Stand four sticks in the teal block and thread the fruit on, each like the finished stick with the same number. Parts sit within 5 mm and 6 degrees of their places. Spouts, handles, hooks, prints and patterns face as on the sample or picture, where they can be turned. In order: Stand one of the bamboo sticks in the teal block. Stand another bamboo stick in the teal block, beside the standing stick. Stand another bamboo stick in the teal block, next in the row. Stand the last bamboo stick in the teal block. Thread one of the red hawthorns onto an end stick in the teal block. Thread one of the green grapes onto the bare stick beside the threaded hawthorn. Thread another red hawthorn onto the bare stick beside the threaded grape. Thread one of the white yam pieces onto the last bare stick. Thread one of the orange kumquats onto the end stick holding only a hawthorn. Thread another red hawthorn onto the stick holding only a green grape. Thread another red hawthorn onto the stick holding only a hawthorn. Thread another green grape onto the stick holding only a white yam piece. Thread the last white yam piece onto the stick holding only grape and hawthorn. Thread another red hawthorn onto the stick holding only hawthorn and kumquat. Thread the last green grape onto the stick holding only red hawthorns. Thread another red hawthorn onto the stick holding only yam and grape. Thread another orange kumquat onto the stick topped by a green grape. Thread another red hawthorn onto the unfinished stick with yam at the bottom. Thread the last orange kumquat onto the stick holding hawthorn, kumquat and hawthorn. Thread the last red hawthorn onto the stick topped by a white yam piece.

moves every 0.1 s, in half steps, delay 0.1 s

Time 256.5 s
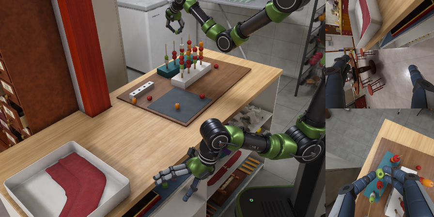C534 R509653682512593536597496477013t500484645i512514646m488514647e573645607 L495690415422560480558580515126t500575645i512426647m488426647e606673444

R500490469
hold
hold
hold
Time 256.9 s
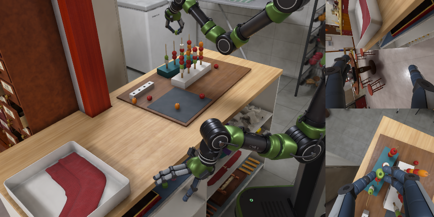C534 R509652678513593535597495477013t500484645i512514646m488514647e573645605 L495690416422560480558580515126t500575645i512426647m488426647e606673444

R497498489
R491500477
R485502463
R480506458
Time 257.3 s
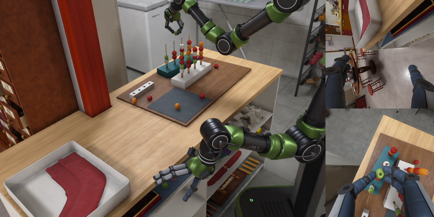C534 R507653676513593535597495477013t500484645i512514646m488514647e572646604 L495690416422560480558580515126t500575645i512426647m488426647e606673444

R481508459
R485512469
R494514480
R498516490
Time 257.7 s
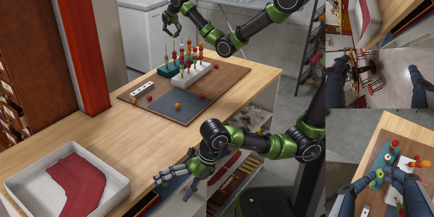C534 R504654671513593535597495477013t500484645i512514646m488514647e571647601 L495690415422560480558580515126t500575645i512426647m488426647e606673444

R501516496
R501518499
R501522499
R501526499
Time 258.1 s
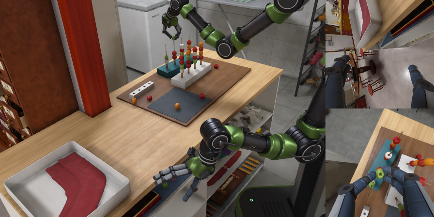C534 R504658670513593535597495477013t500484645i512514646m488514647e572649600 L495690416422560480558580515126t500575645i512426647m488426647e606673444

R503532497
R503540497
R503550497
R501558499
